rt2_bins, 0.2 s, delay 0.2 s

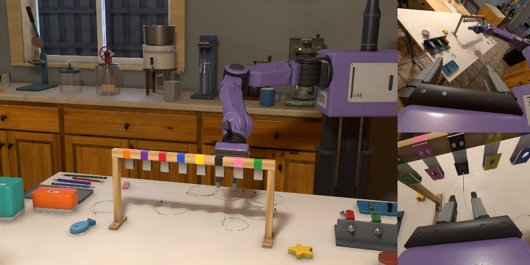R 627 -619 129, 77 -24 -59, -30 -95 0, 35. L 517 64 348, 17 -89 -43, -89 -33 32, 94. Camera 1865 -796 574, -97 8 -24, 8 100 1

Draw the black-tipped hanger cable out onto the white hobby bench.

0 133 126 124 128 128 128 160 128 128 128 128 128 128 0
